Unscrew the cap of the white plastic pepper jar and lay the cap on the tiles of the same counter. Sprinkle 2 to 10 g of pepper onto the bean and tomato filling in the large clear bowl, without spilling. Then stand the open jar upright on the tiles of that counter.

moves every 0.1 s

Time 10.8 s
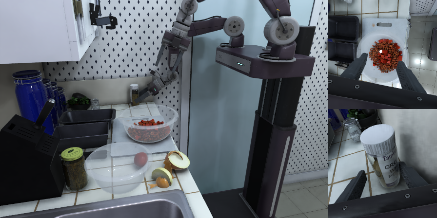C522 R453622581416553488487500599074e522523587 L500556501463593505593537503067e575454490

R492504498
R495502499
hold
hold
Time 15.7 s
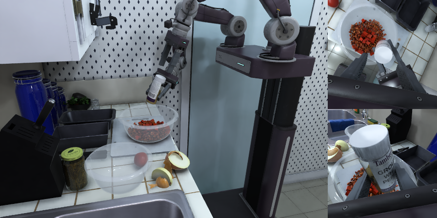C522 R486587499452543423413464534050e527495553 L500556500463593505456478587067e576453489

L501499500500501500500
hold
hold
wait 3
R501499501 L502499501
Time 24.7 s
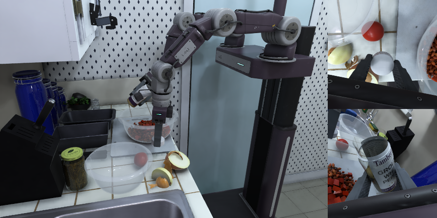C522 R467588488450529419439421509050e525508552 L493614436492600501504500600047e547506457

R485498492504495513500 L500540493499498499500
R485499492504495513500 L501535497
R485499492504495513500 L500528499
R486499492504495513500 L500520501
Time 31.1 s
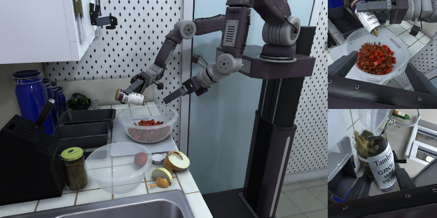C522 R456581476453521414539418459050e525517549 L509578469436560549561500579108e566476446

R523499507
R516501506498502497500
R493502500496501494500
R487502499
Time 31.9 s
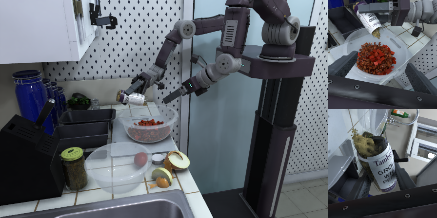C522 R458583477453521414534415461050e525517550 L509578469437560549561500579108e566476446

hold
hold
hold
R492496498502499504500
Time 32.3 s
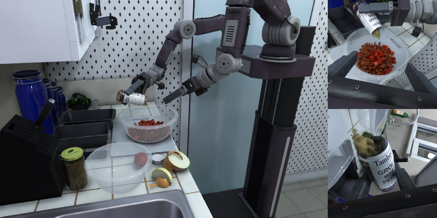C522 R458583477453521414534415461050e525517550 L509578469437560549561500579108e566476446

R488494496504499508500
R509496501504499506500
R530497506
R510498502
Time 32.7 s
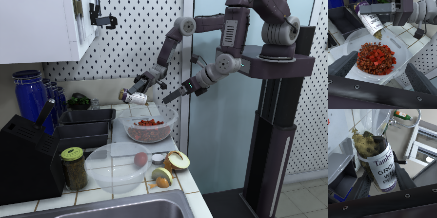C522 R460581477452521415540419457050e525513549 L509579469437560549561500579108e566476446

R482498495
R495499500
R522500507
R516500506498501497500
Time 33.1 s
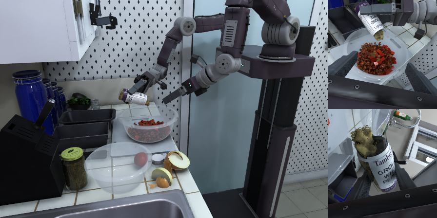C522 R462582478452521415540419457050e526513549 L509579469437560549561500579108e566476446

R494501500496501494500
R487502499
hold
hold
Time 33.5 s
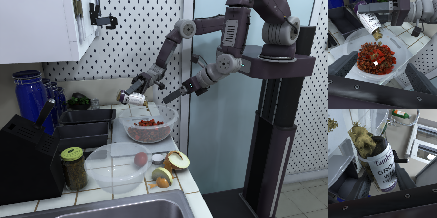C522 R458582477453521414536416460050e525517549 L509578469437560549561500579108e566476446

hold
hold
hold
hold
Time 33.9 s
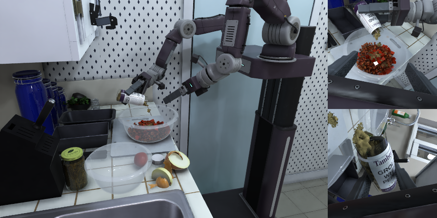C522 R458582477453521414536416460050e525516549 L509578469437560549561500579108e566476446

R492496498501499503500
R488495497503499506500
R508496502
R530498507
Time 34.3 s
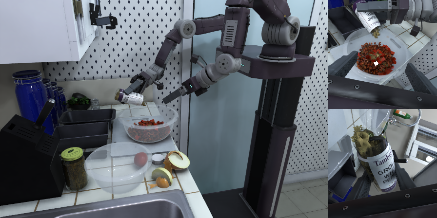C522 R458581477452521415540419458050e525516549 L509579469437560549561500579108e566476446

R519500505498500497500
R494502500496500494500
R487502500
R493500501
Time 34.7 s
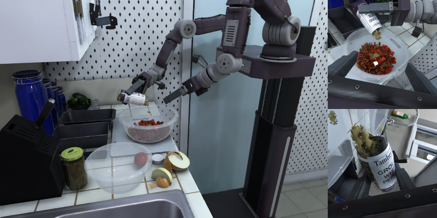C522 R458582477453521414536415460050e525517549 L509578469437560549561500579108e566476446

R499499502500501500500
hold
hold
hold
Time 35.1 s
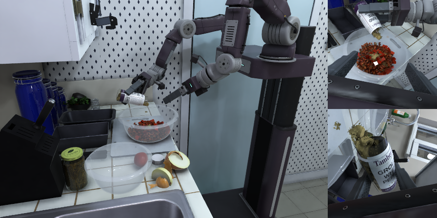C522 R458582477453521414535416460050e525516549 L509578469437560549561500579108e566476446

hold
hold
hold
hold
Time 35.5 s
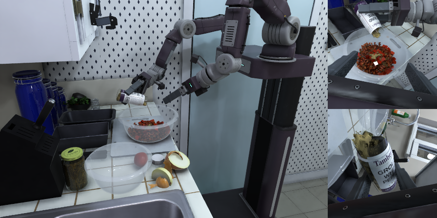C522 R458582477453521414535415460050e525516549 L509578469437560549561500579108e566476446

hold
hold
hold
hold
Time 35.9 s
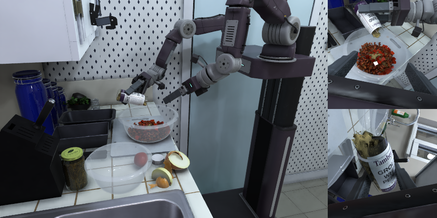C522 R458582477453521414535415460050e525516549 L509578469437560549561500579108e566476446

hold
hold
hold
R500499501498501497500
R499500502496502493500
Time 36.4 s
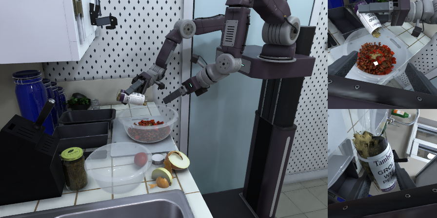C522 R458582477453521414534415461050e525516549 L509578469437560549561500579108e566476446

R497502504494503489500
R496502505492503486500
R496503505491504484500
R497504505491504484500
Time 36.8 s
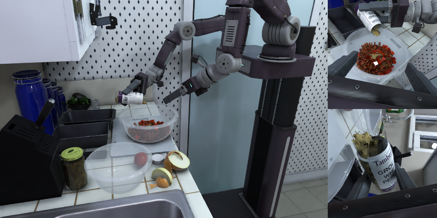C522 R456584478453521414515406469050e525519551 L509578469437560549561500579108e566476446

R498503505490504484500
R499503505490505483500
R499503506490505484500
R500502509491506485500
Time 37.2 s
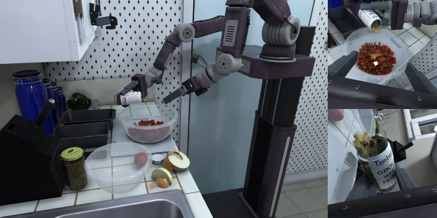C522 R455586480452521415490402482050e525521552 L509578469437560549561500579108e566476446

R501499514491508486500
R502497519490510486500
R502496521490511487500
R502496522490512488500
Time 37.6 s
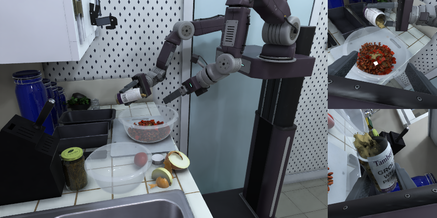C522 R455585487445520419469405498050e524517553 L509578469437560549561500579108e566476446

R503496523491512488500
R503497523490512488500
R503497523490511488500
R502496523490511488500
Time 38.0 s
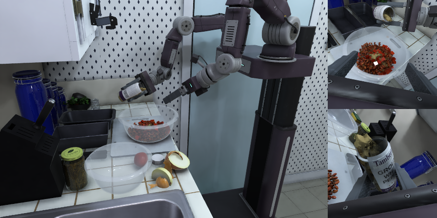C522 R455584496435520426453413518050e524512554 L509578469437560549561500579108e566476446

R502496524491512487500
R503497524491512487500
R503497523491512488500
R503497523490512488500
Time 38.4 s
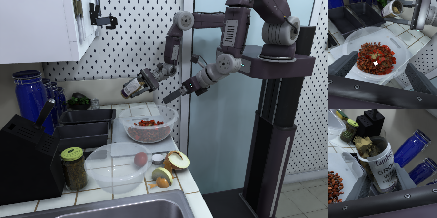C522 R456584505428523434444425535050e524506556 L509578469437560549561500579108e566476446

R504498525490512488500
R504499528490512488500
R504500532491511488500
R505501536491511487500
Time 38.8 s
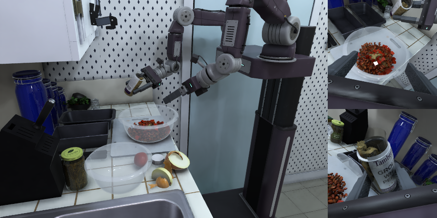C522 R457583518422529445439444557050e524501559 L509578469437560549561500579108e566476446

R506503539491512487500
R507503540490512488500
R507504540490512488500
R506504540491512488500
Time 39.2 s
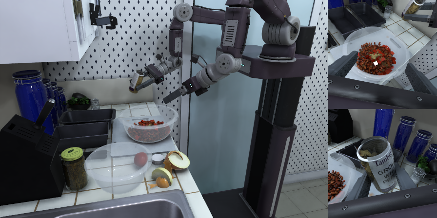C522 R460585534419536454442465573050e523497567 L509578469437560549561500579108e566476446

R506505539491511487500
R507506539491511488500
R507512536492511488500
R506519533493510490500
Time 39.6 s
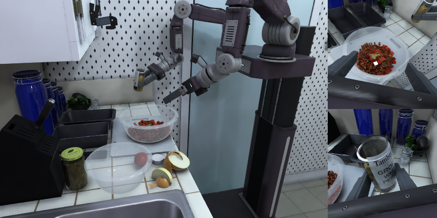C522 R462588550420545461450485585050e523494576 L509578469437560549561500579108e566476446

R505530528493509491500
R505540523494507492500
R504544517496505494500
R504544514498504496500
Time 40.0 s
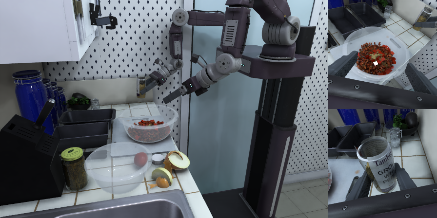C522 R463604560422551465458498591050e522505583 L509578470437560549561500579108e566476446

R504540509499503497500
R503534504499502498500
R502526501
R502520500
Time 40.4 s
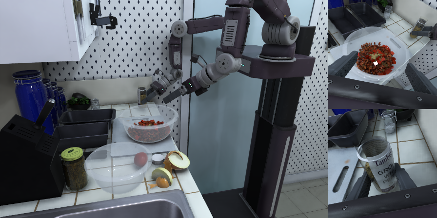C522 R464619562422553466461501592050e521519585 L509578470437560549561500579108e566476446

R501513500
R501508500
R501504500
hold
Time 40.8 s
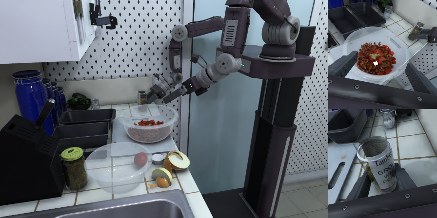C522 R464623562422553467461500592050e522524584 L509578470437560549561500579108e566476446

hold
R501500501500500500500
hold
hold
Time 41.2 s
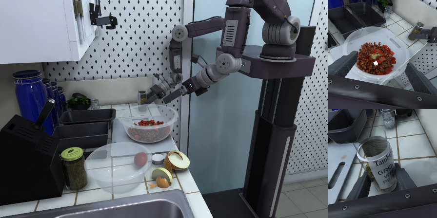C522 R464623562422553467461500592049e522524584 L509578469437560549561500579108e565476446

R501500500500500500538
hold
hold
hold
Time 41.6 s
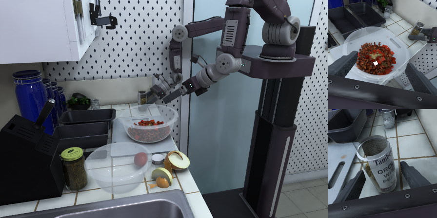C522 R464624562422553467461500592087e522524584 L509578470437560549561500579108e565476446

R502499501
R506495502
R512489505
R518482507
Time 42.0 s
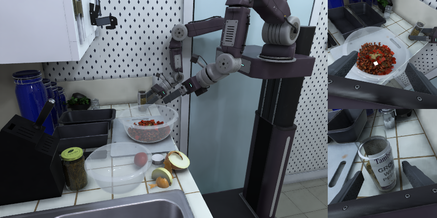C522 R466622563422553467461500592087e522522586 L509578469437560549561500579108e566476446

R521476509500501500509
R521468509500503500500
R519461510500505500518
R516457508500507500500
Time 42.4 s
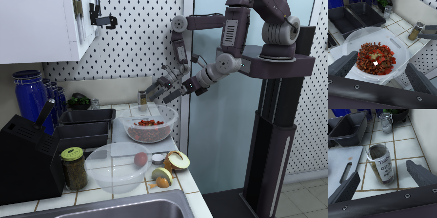C522 R474609567421554470465500594105e522510589 L509578470437560549561500579108e566476446

R513456507500508501504
R509464505500506501500
R506474503499504500500
R503486502499503500500
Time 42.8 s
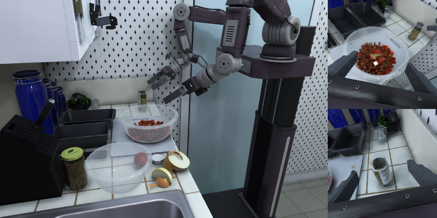C522 R478596569419553477473500596109e524496587 L509578469437560549561500579108e565476446

hold
hold
R501499500
hold
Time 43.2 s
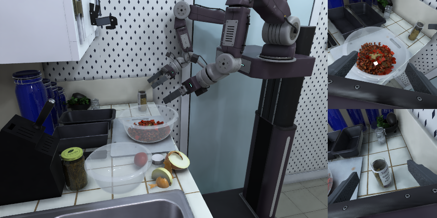C522 R478594570418553478475500597109e524495586 L509578470437560549561500579108e565476446

hold
hold
hold
hold
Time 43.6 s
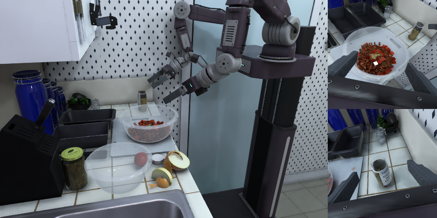C522 R479594569418553478474500597109e524495586 L509578469437560549561500579108e565476446

done
